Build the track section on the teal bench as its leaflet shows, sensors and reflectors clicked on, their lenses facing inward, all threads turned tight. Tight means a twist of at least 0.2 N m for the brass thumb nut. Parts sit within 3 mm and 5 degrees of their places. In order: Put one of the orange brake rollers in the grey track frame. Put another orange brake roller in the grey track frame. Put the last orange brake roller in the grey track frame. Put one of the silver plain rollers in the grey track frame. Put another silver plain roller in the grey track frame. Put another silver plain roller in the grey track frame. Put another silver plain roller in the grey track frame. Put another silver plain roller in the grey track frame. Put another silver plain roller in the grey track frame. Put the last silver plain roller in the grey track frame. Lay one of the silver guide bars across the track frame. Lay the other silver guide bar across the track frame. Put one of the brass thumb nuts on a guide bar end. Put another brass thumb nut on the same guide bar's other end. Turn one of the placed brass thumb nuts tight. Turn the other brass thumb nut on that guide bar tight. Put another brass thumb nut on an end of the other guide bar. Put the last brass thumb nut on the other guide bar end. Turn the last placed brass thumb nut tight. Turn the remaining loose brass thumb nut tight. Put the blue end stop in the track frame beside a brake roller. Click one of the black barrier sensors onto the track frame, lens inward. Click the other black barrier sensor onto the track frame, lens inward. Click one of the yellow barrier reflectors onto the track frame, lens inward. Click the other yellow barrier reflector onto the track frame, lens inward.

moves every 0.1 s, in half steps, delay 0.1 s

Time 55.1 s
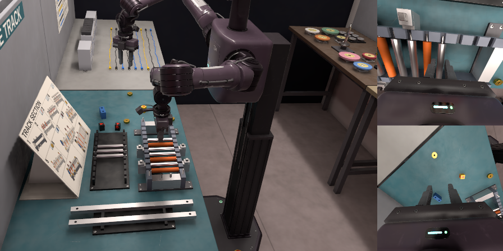C532 R438674652500600500594500465040e497587695 L486713555500600499483501599022e501610491

L472436485e520464486
L446456469e516476488
L421484458e509492491
L409498451e500500500
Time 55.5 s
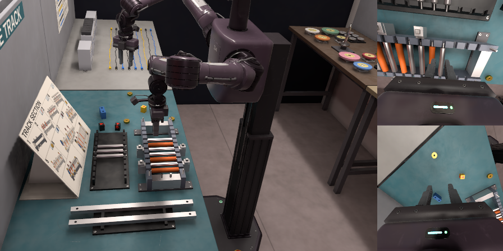C532 R438674652500600499594500465040e497587695 L479703552500600499483500599022e504605489

L408498450e495500506
L412498452e489500512
L413498453
L413498453
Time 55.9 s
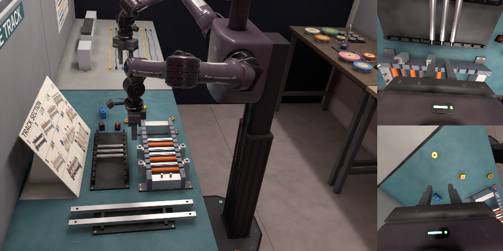C532 R438674652500600500594500465040e497587695 L456703540501600500483500599022e502605490

L416504454
L440528467
L467550481
L489548491
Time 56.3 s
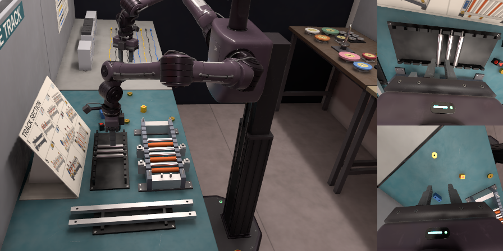C532 R438674652500600500594500465040e497587695 L440707532501600500483500599022e498609495

L500532497
L503516500
L503508500
hold
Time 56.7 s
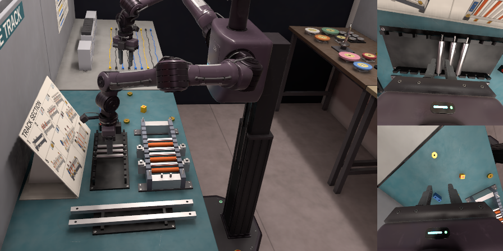C532 R438674652500600500594500465040e497587695 L439713531500600499483501599022e497612496

hold
hold
L503514498502502499500
L505530497
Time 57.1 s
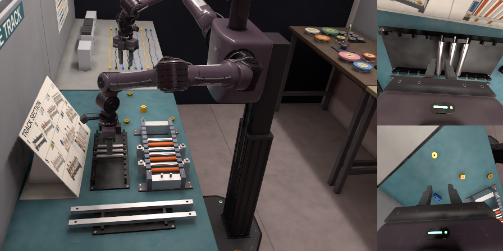C532 R438674652500600500594500465040e497587695 L439714531500600500483500599022e497613496

L503534498
L502524499501500502478
L504514499
L504506499
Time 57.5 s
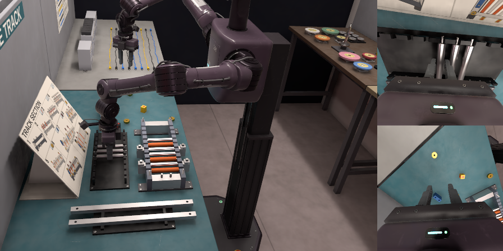C532 R438674652500600500594500465040e497587695 L439721531500600500484500599022e496616496

hold
hold
hold
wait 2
L502482499
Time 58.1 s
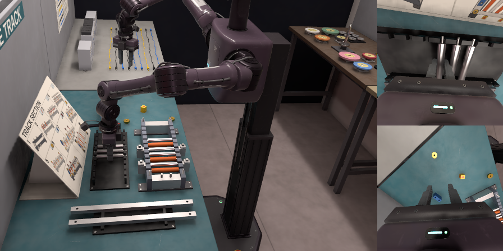C532 R438674652500600500594500465040e497587695 L440721531500600500484500599017e496616496

L502462499e501476504
L503434500
L510416503
L534430520
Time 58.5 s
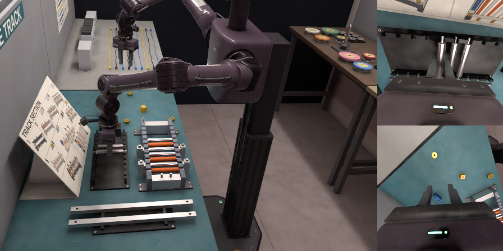C532 R438674652500600500594500465040e497587695 L439711531500600500484499599017e498609495

L563458541
L580484551
L585498558
L588506558e500500500
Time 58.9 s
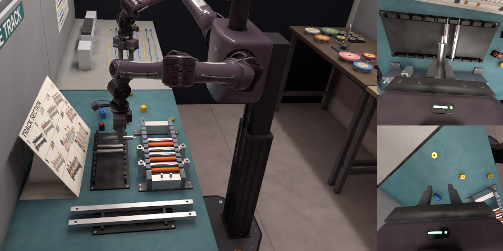C532 R438674652500600500594500465040e497587695 L453703541500600500484500599017e502606491

L589506560
L589504560
L588506558
L580506554
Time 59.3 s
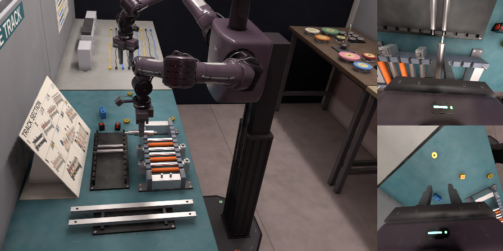C532 R438674652500600500594500465040e497587695 L470704552500600500484500599017e501606491

L568506545
L545512529
L525518514
L511514505e494502509
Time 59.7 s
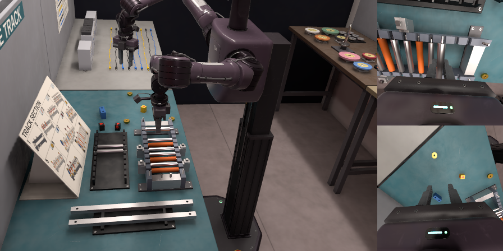C532 R438674652500600499594500465040e497587695 L484707563500600500484500599017e497609496

L504506499
hold
hold
hold
L503520500498500501500
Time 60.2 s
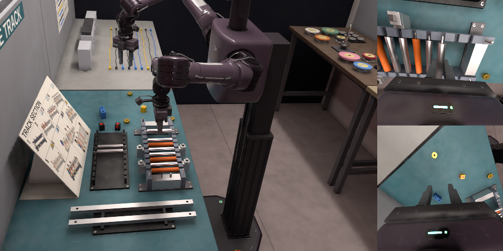C532 R438674652500600500594500465040e497587695 L485709563500600501484500599017e497609497

L503538500498500501510
L503532500500500500505
L502516499
hold
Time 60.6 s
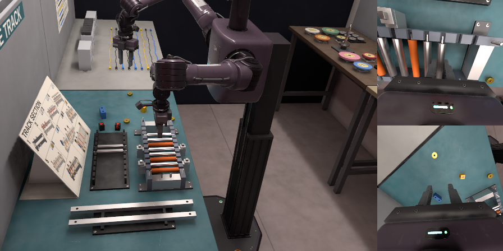C532 R438674652500600499594500465040e497587695 L485714563500600500484500599017e495612498

hold
L503500498
hold
hold
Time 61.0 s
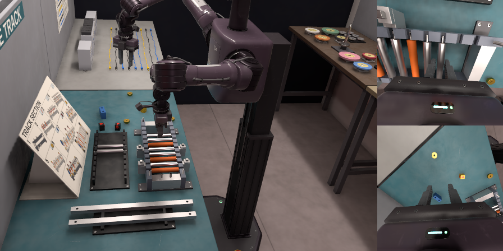C532 R438674652500600499594500465040e497587695 L485715563500600500484500599022e495613498

hold
L502482499
L500464497
L485448489
L463442479
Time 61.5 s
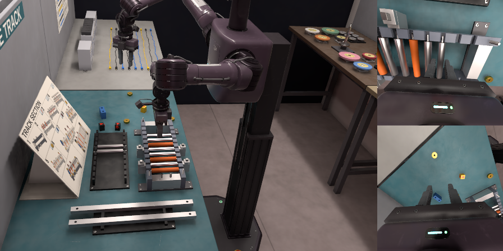C532 R438674652500600499594500465040e497587695 L485710563500600500484500599022e497609497

L437468466
L416500454
L407514448e498502504
L405514449
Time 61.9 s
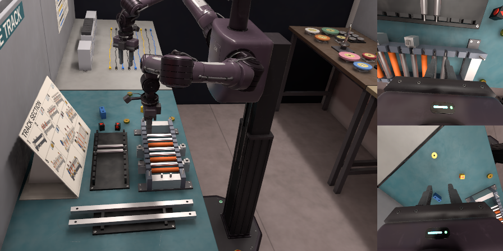C532 R438674652500600499594500465040e497587695 L469705555501600500484500599022e499607494

L409514451
L412514452
L416512454
L425514460
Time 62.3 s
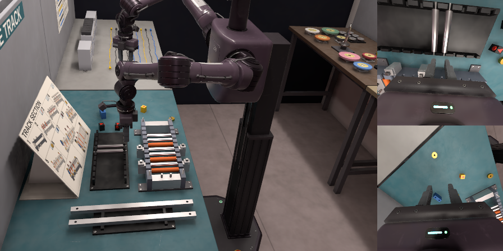C532 R438674652500600500594500465040e497587695 L448709544501600500484500599022e496609497

L452518473
L477520485
L494514495
L500506497500498503500
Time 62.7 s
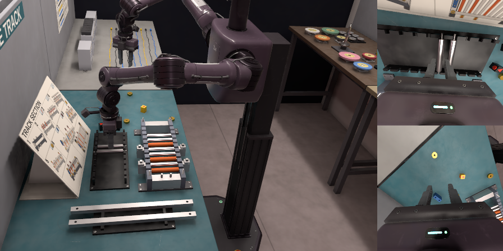C532 R438674652500600500594500465040e497587695 L438713539501600500484500599022e494612500

hold
hold
hold
L503516500
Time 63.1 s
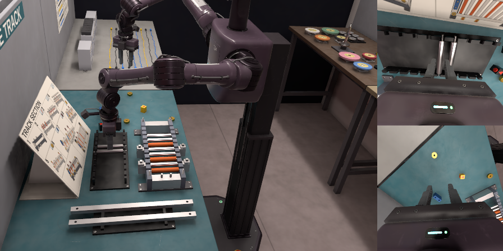C532 R438674652500600500594500465040e497587695 L438713539500600500483500599022e494612500

L503534500
L502534499
L502524499500500500478
L502514499
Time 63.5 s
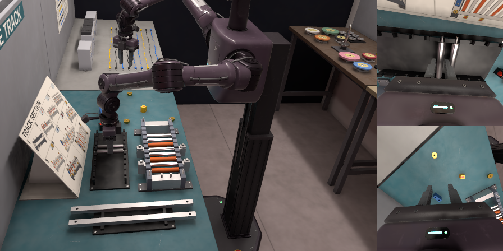C532 R438674652500600500594500465040e497587695 L438720539500600500483500599022e493616501

L502506499
hold
hold
hold
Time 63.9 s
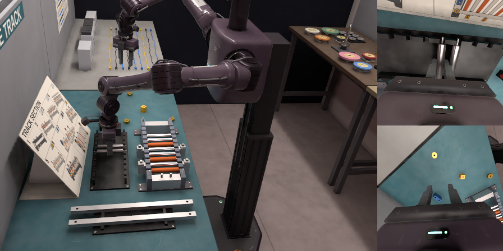C532 R438674652500600500594500465040e497587695 L438721539500600500483500599017e493617502

hold
L504482499e499486506
L508462501
L522438514
L544428528
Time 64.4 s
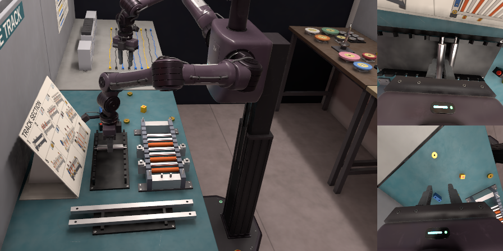C532 R437674652500600500594500465040e497587695 L439716540500600500483500599017e493614501

L567444543
L584472556
L590490561
L590496561e496498505
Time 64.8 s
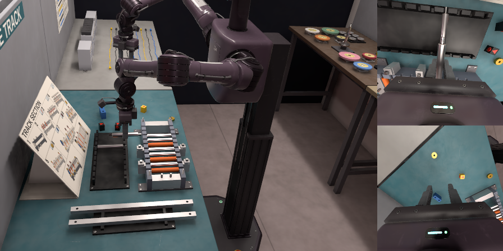C532 R438674652500600499594500465040e497587695 L456706552499600499483500599017e497608497

L593498562e492498513
L593498562e488502518
L588498558e485508523
L576500552e484504529
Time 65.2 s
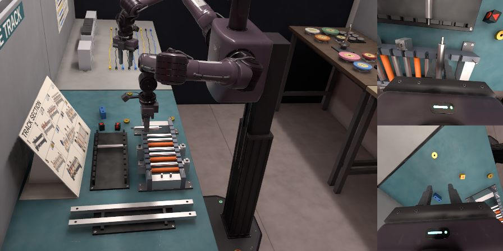C532 R438674652500600500594500465040e497587695 L476706566499600499483500599017e495608501

L553508534
L530514518
L513514505
L504508499
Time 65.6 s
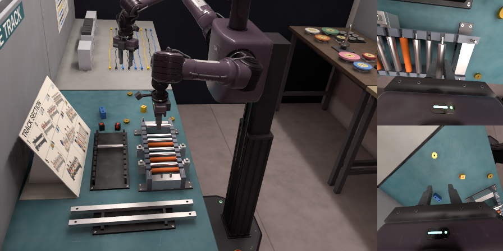C532 R438674652500600499594500465040e497587695 L483708571500600499483501599017e492610505

hold
hold
hold
L502518499
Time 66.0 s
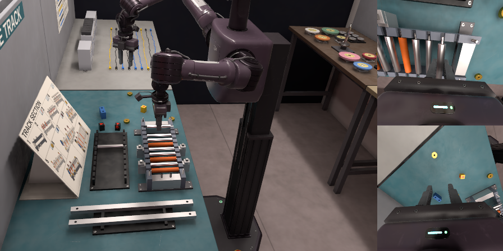C532 R438674652500600500594500465040e497587695 L483709571500600500483500599017e492610505

L502536499502500499510
L502532496502500499505
L503518498
hold
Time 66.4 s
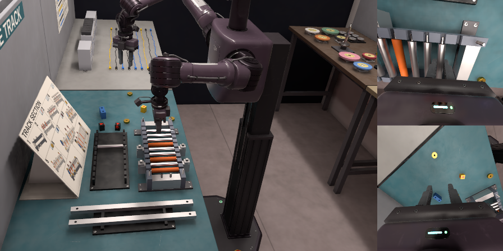C532 R438674652500600500594500465040e497587695 L483715571501600500483500599027e491614505

hold
hold
hold
L500500497
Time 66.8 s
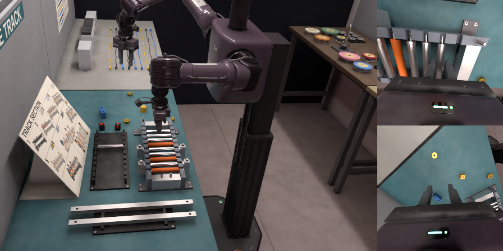C532 R438674652500600499594500465040e497587695 L484715571501600500483500599022e491614505

hold
hold
hold
L503482498
L499464496
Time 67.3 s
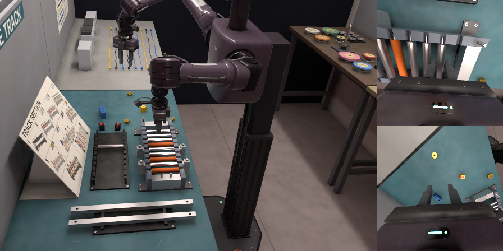C532 R438674652500600500594500465040e497587695 L483715571501600500483500599022e492613505

L479450488
L457446477
L433468464
L416498454
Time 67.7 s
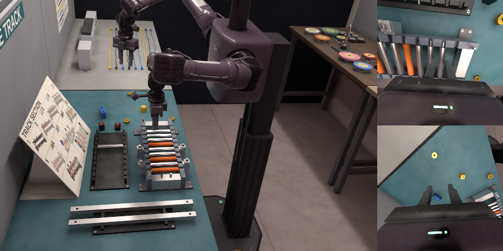C532 R438674652500600499594500465040e497587695 L476705568500600500483500599022e495608501

L408514450e500500500
L409516451
L409514451
L412514452
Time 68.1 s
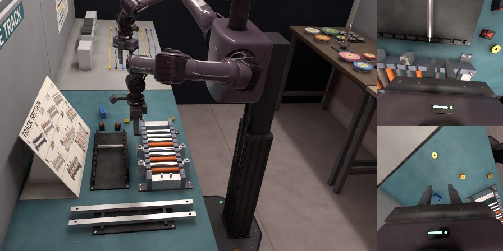C532 R438674652500600500594500465040e497587695 L458707558501600500483500599022e495608501

L419514454500502503500
L431514461
L456516475
L479518488
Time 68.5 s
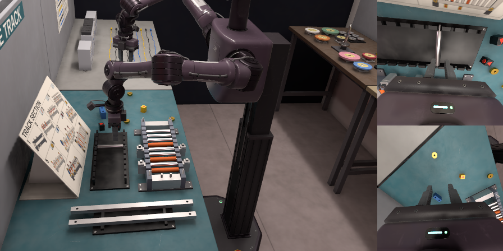C532 R438674652500600500594500465040e497587695 L440711549501600500484500599022e492611505

L494514495
L500508497
hold
hold
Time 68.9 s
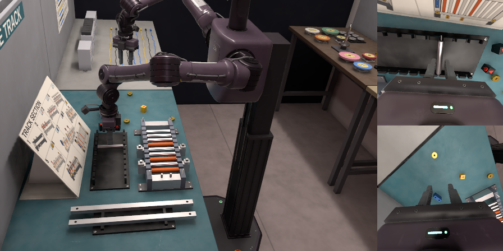C532 R438674652500600499594500465040e497587695 L437714547500600500484500599022e491613506

hold
L503514498500498500500
L504530495
L505532497
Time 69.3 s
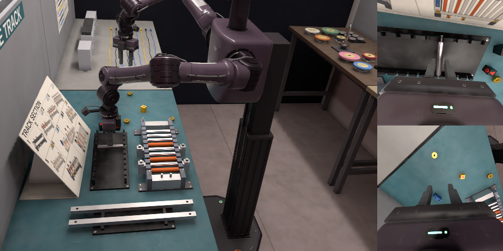C532 R438674652500600499594500465040e497587695 L437717547500600500483500599022e491615507

L503524498500500500478
L502514499
hold
L504500499
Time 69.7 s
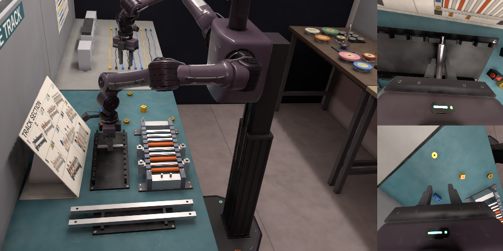C532 R438674652500600500594500465040e497587695 L437721547500600500483500599017e490617507

hold
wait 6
L502500496
hold
hold
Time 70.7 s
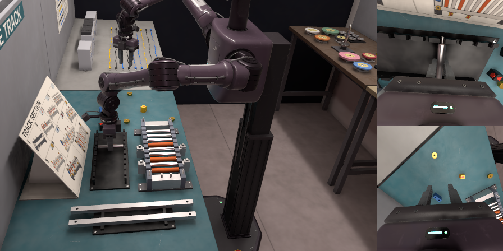C532 R438674652500600499594500465040e497587695 L437721547500600500483500599017e490617507

hold
L504482499
L508462501
L521438512e509464491
L544428528e512458489
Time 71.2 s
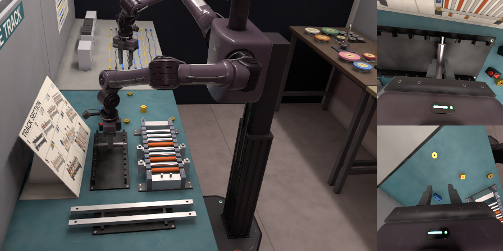C532 R437674652500600500594500465040e497587695 L437717547500600500483500599017e491615506

L567444543e512466489
L584472556
L590490561
L591496563502500499500
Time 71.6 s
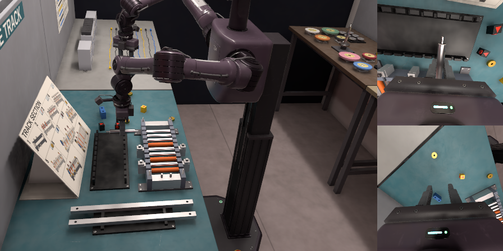C532 R438674652500600499594500465040e497587695 L453706558500600500483500599017e494608503

L591498563
L590498561
L588498558e486502529
L577498551e488486538
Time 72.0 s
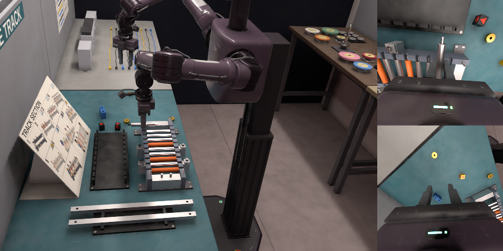C532 R438674652500600500594500465040e497587695 L472706572500600500483500599017e491609507

L553506534e491482536
L530516518e493494525
L512514506e495506511
L504506499
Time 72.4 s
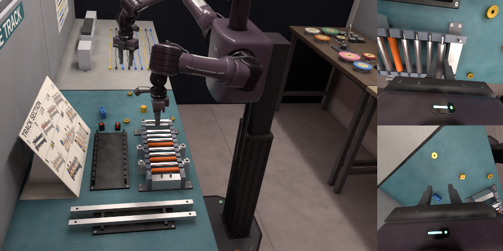C532 R438674652500600499594500465040e497587695 L482708579500600500483500599017e490607513

L502502496
hold
hold
hold
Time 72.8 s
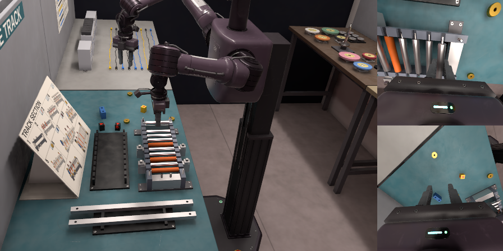C532 R438674652500600500594500465040e497587695 L482709579500600500483500599017e490607513

hold
hold
L502518499
L500536500498500501510
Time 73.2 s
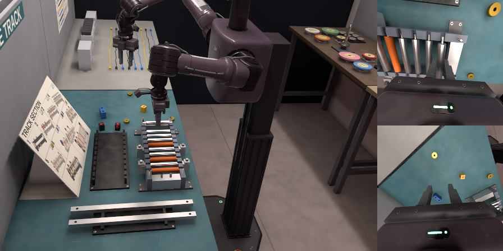C532 R438674652500600499594500465040e497587695 L482709579500600500483500599017e490607513

L500530500500500503505
L502516499501500502500
hold
L503500498
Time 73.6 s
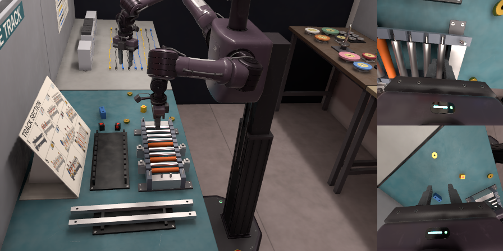C532 R438674652500600500594500465040e497587695 L482715579500600500483500599022e489611514

hold
hold
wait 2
R497498507 L502482499
R488498518 L501462492
